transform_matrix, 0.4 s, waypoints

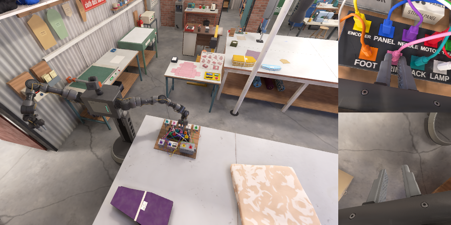R 437 -501 1174, 1 1 -100, -71 71 0, 27. L 33 851 972, 63 -5 -78, -7 -100 0, 12. Base. Camera 1012 918 2391, -65 -14 -75, -20 98 -1
right matrix: -0.709 -0.705 0.008 0.437 -0.705 0.709 0.007 -0.501 -0.010 -0.001 -1.000 1.174; gripper: 0.027
left matrix: 0.776 -0.071 0.626 0.033 -0.054 -0.997 -0.046 0.851 0.628 0.002 -0.778 0.972; gripper: 0.012
base: 0.000 0.000 0.000

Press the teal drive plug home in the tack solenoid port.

right matrix: -0.709 -0.705 0.007 0.437 -0.705 0.709 0.007 -0.501 -0.010 0.000 -1.000 1.173
left matrix: 0.776 -0.070 0.627 -0.010 -0.054 -0.998 -0.045 0.840 0.628 0.001 -0.778 1.091; gripper: 0.027
